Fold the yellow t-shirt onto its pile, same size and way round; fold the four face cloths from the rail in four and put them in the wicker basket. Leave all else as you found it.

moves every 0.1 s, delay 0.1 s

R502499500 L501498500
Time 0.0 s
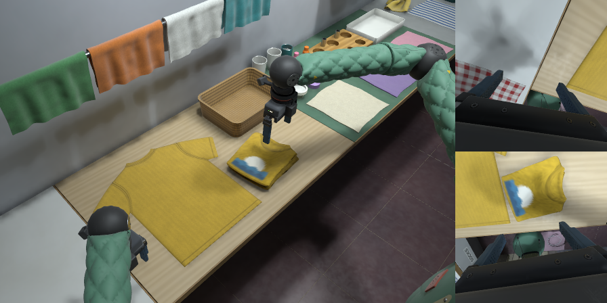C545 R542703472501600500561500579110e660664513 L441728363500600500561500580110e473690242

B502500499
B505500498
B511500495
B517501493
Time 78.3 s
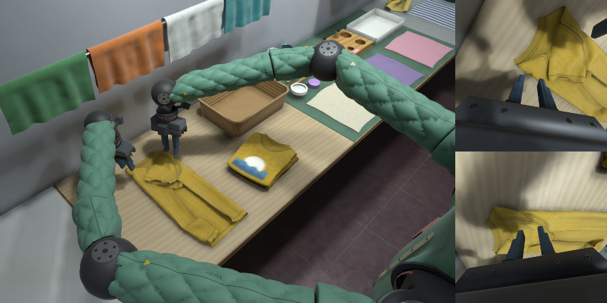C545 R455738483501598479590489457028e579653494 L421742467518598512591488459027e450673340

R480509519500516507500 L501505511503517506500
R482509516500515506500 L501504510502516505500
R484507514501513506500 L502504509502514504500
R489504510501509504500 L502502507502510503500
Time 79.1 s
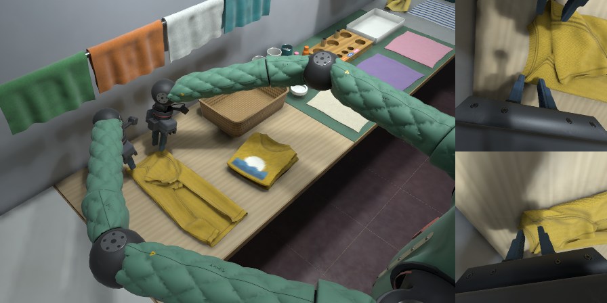C545 R442744494482597481572500430028e576660492 L420746474512599512572500430027e452675346

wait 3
R502498499
L502498499
hold
L501498499
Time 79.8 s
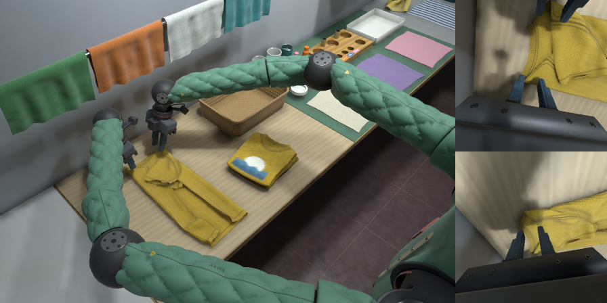C545 R442744494482597481572500431028e576660492 L420746474512599512572500431027e452675346

hold
hold
R502500499 L502500500500500499500
R503503498499500499500 L502503500e506507516
R503507498499500498500 L502506500499501498500e507507520
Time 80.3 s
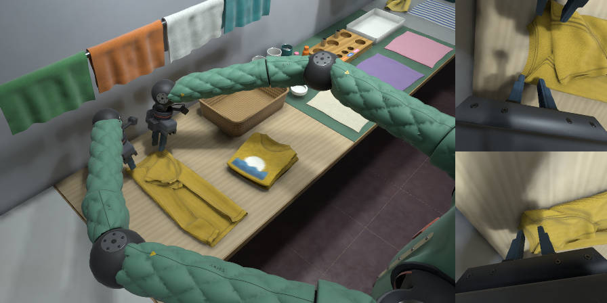C545 R442745494482597481572500431028e576660492 L420747474513598512572499431027e452676346

R503509497498499498500 L501507501498501498500
R503511497498499498500 L502508501498501498500
R503510498498499498500 L502507501498501498500
R503508497 L502505501498500498500
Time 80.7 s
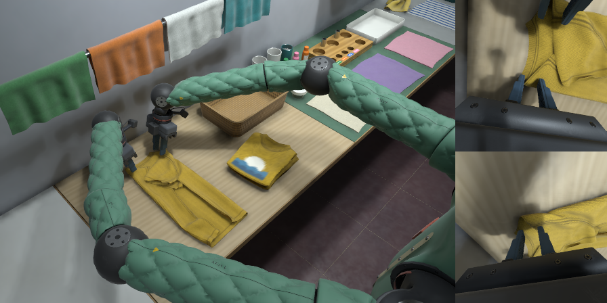C545 R443749493485596478573495431028e575663491 L420751474516598510571496430027e453677349

R503506497499500499500 L502503501
hold
hold
hold
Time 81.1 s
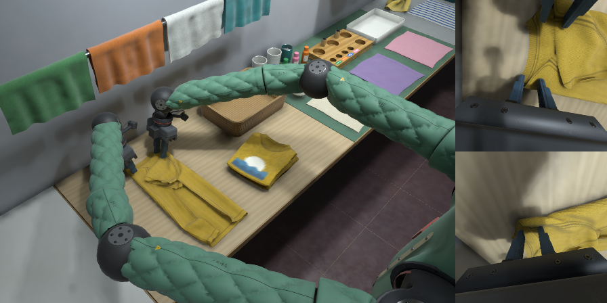C545 R443752492487596477573493432028e574666490 L421752474517598508571493430027e454678351

hold
L501499500
R501500500 L502500500
R501501499 L502501500
R501502499 L502501500
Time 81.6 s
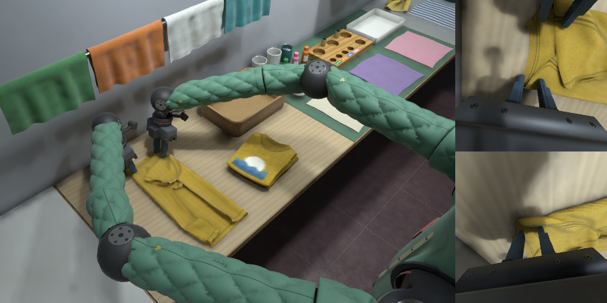C545 R443752492487596477573493432028e574666490 L421753474517598508571493430027e454678351

R502501499500500500496 L502501500500500500497
R502501499 L503501499500500500506
R502502498500500500490 L503501499500500500492
R502502498500500500497 L503501499
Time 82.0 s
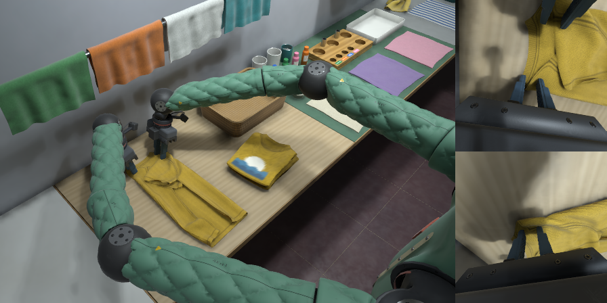C545 R443754492487596477573493432018e573666490 L421754474517598508571493430019e454679351

R502502498 L503501499
R502503498
R503502498500500500496 L502502499500500500495
R503502498 L502502499
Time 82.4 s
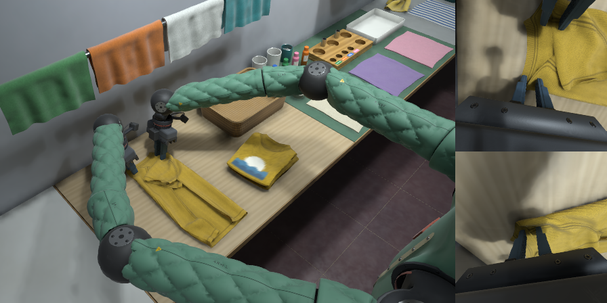C545 R443754491487596477573493432021e573667490 L422754474517598508571493430014e454679350

R503502498500500500490 L502502498500500500497
R503502498
R503502498500500500494 L502502498500500500494
R504501497500500500494 L504501497500500500494
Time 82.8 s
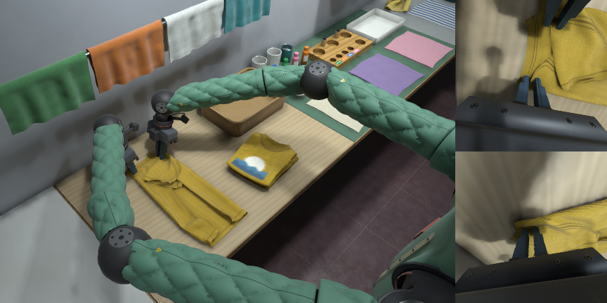C545 R444754491487596477573494432003e574667490 L422754474518598508571493430004e454679350

R505502496 L505502496
hold
R504501498 L503501498
hold
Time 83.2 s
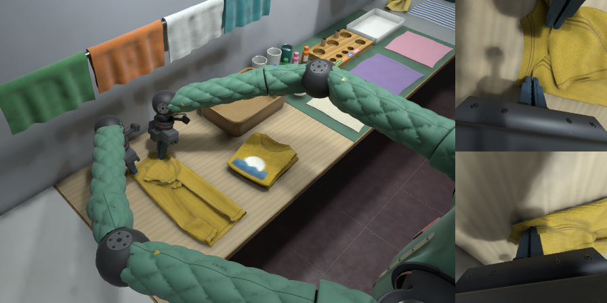C545 R444754490487596477573494431002e575666491 L423754473518598508571493430003e454679349

hold
hold
L502502499
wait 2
R503499498500500501500 L502499498500500501500
R504496497501500501500 L503497497501500502500
R506491496503501503500 L505491495502499503500
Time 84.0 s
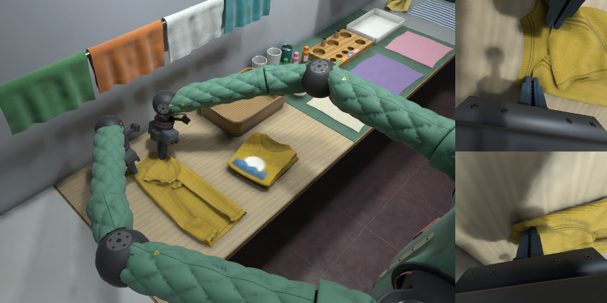C545 R445754490486596477573494431002e575666492 L423754473517598508571494430003e453679348

R507485495504501504500 L507485494504499505500
R510479494505502505500 L508479492505498506500
R511477492505502506500 L509477491506498506500
R512478492505502506500 L509477489505499506500
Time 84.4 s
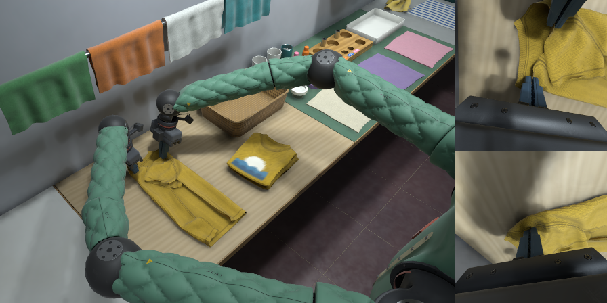C545 R447749488481597483572502430002e581659496 L425749470511599513572502431003e451676340

R511480492504501505500 L510480489505499505500e496494485
R511481492504501504500 L511481489504499504500e497494486
R512482492504502504500 L511481488504499504500e497495485
R513482491504502504500 L513481488504499504500e497494487
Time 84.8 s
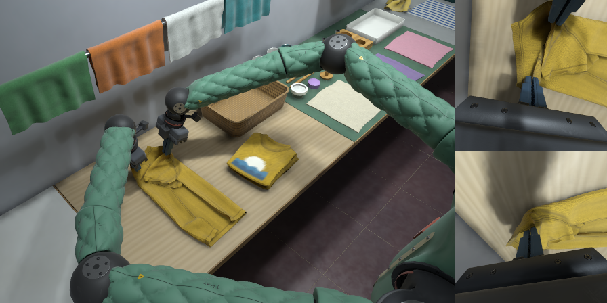C545 R451741484473596490569512429002e587649500 L429741466503598521573512433003e448672329

R514483490504501504500 L513481487504499504500e498496486
R514482490504501504500 L513480487504499504500
R514482490504502504500 L514482487504499504500
R514486489503502504500 L514484486504499504500
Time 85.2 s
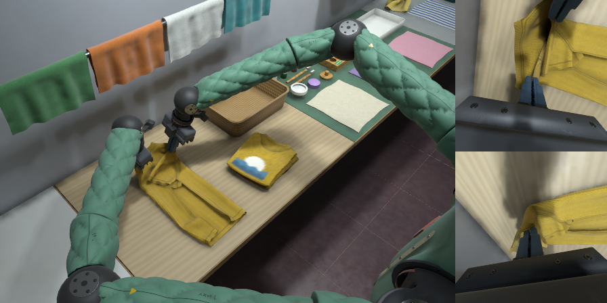C545 R456734481467594496567520428002e593638502 L433733461496596526573521435003e446668320

R513485490503501504500 L513482487504499504500
R514485490503501504500 L513483487503499503500
R515485489503501503500 L515484487503500503500
R515485489503501503500 L515484486503500503500
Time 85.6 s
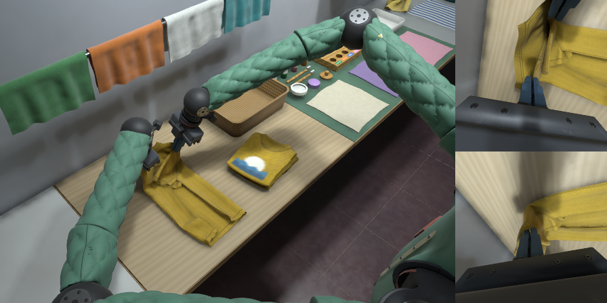C545 R461729476462592502564528428002e598630503 L439727455491594532572528437003e445666311

R515486488503501503500 L515484486503499504500e499496488
R515486488503501503500e503488495 L515484485503499504500e500494488
R515487488503501503500 L515484486503499503500
R514487489503501503500 L513485487503499502500
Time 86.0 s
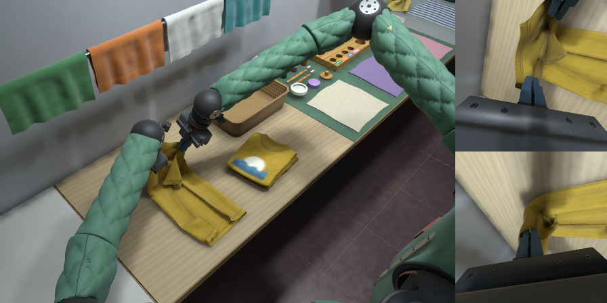C545 R467724472458591506561533428002e602622502 L445721449485592536571535439003e445663303

R513490490503501503500 L512488489502500502500
R509493494502501502500 L509492492501500502500
R506496496 L507495496
L504497499
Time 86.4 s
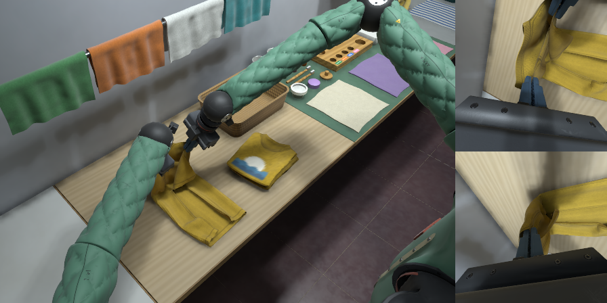C545 R472719468454588511559539429002e605616501 L449716444482590539570539441003e445661298

L502498500501500500500
hold
R502498499 L502498499
hold
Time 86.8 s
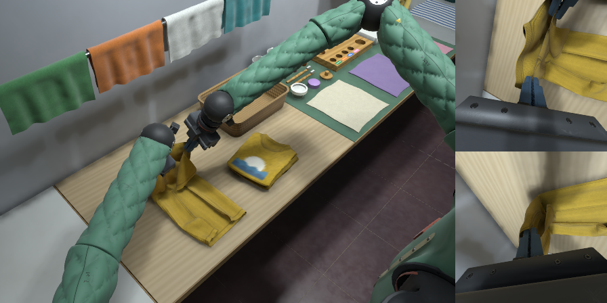C545 R472719468455588511559539429002e605616501 L449716444482590540570540441003e445661297

hold
hold
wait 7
R503497499 L503497499
R505495497501501501500 L505495497500500501500
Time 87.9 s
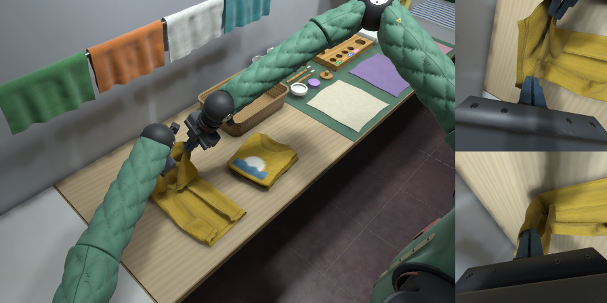C545 R472719467455588511559539429002e605616501 L450716444482590540570540441003e445661297

R508493494502501502500 L508492493501499502500
R511491491503501503500 L511490489502499503500
R514490488503501503500 L514489486503499503500
R516491486503501503500e500493497 L516490485504499503500
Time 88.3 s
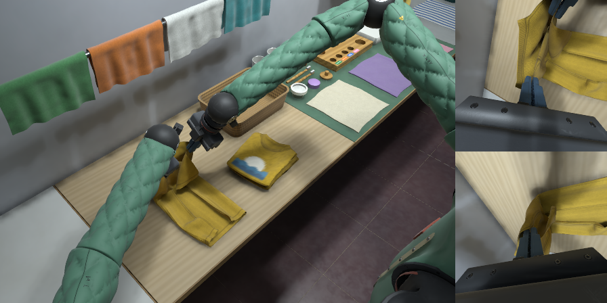C545 R475717465453587513557542429002e607613501 L452714441479589541570542443003e445661294

R517494485504502504500e500493497 L517493485504499504500
R518497485504502504500e499497498 L518497484504499504500
R517502486504502504500e497503500 L518502485503499504500
R516505487504501504500e496505500 L517506485503499504500
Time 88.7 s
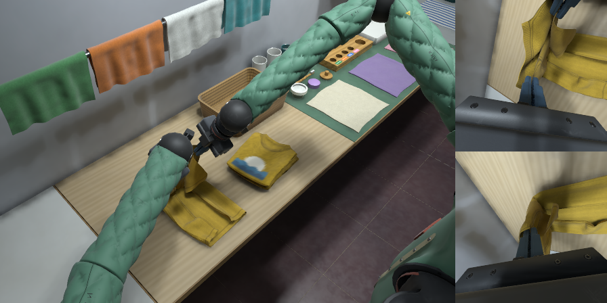C545 R481715459448584519553549430002e609608500 L459712435474585545568549446003e446661287

R515508487503501504500e494508501 L516509486504500504500e501506490
R515510487503501503500 L516512486504500504500
R514511488503502503500 L515513485503499503500
R514513488503502503500 L515514486503499503500
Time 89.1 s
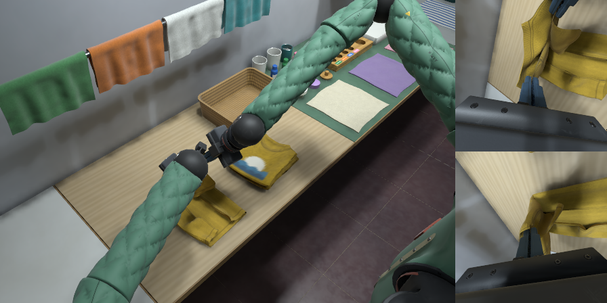C545 R487718454444580524549555432002e609609500 L465715429469581550566556449003e447663281

R514513489504501504500 L514513488503499504500
R514512488504501504500e490515501 L514515488503499504500
R514512488503501503500e489514500 L515514488504499504500
R513512488503501503500e488515500 L515514487504499503500
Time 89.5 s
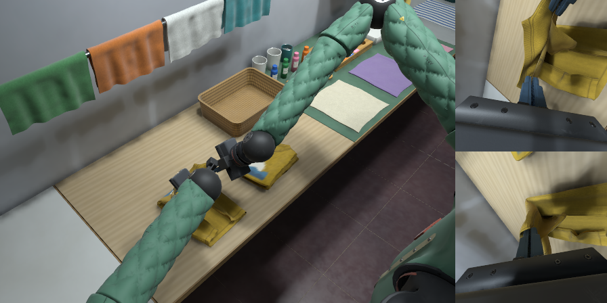C545 R492724449441575529545561434002e607615502 L470722424464577552564561453003e448667277

R513513488503501504500e488517501 L515514486503499503500
R513513488503502504500 L514514487503499503500
R514513488503502503500 L514514488503500504500
R513512489503501503500 L514515488503500504500
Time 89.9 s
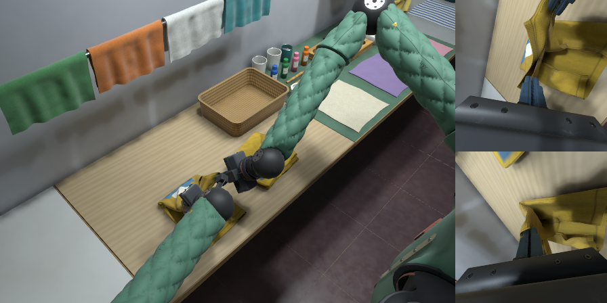C545 R497730444438571533540565436002e603620502 L476728418460573556561566457003e449672273

R513513489503501503500 L515515487503499503500
R513513488503501503500e485516496 L514515488503499503500
R513514488503501503500 L514515488503499503500e502512497
R512514489503501503500 L513516488503499503500e502511498
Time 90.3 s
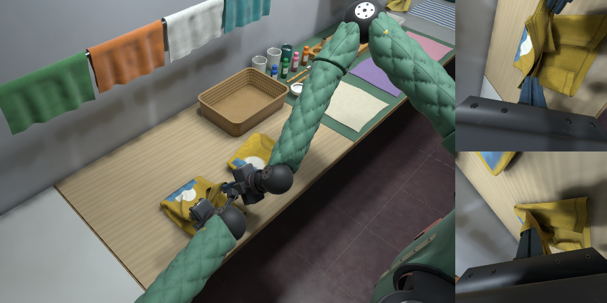C545 R502736440436567537537570438002e599626502 L481735413456568558558571461003e450678270

R513515489503502503500 L513516488503499503500
R513515489503501503500 L513516489503500503500
R511514490503501503500 L512514490503500503500
R509512492503501503500 L511513491502499503500
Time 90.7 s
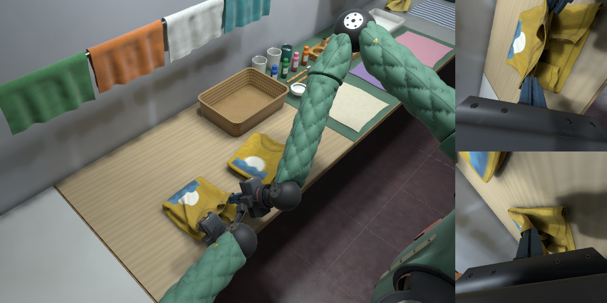C545 R507742435434563541533574441002e593633500 L486742409453564561556575464003e451682268

R507508494 L508509494501499502500
R505505496 L505505496501500501500
R503501498
L502500499
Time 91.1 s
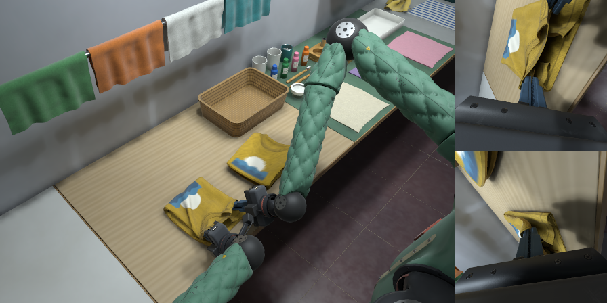C545 R509746432432560543530576442002e590638499 L489747406451561562554577466003e452686268

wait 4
R501499500
L501498500
hold
hold
hold
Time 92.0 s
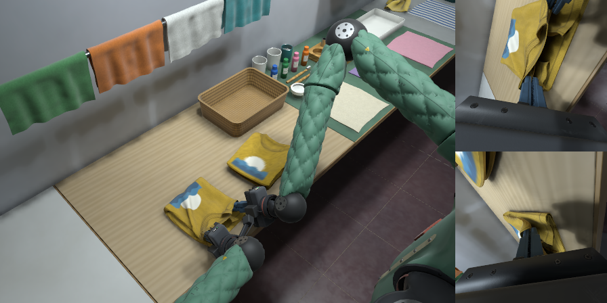C545 R509747432433560543530576442002e589638499 L489747406451561562554577466003e452687267

R501499500500500501511 L501498500500500501510
R502499500501500501513 L502498500501500500512
R503499499 L503499499499500499500
R504498497500500500500e497500498 L504499498497500497500
R507498494498500499500e499499499 L506498496495501495500
